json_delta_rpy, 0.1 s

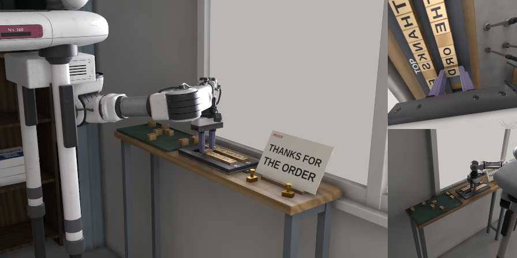R 666 -86 44, 0 0 -100, -100 0 0, 31. Base. Camera -407 -1441 564, 58 77 -25, 80 -60 0

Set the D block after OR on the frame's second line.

{"arm": {"position": {"x": 0.8, "y": 0.2, "z": -3.1}, "grip": 0.00}}
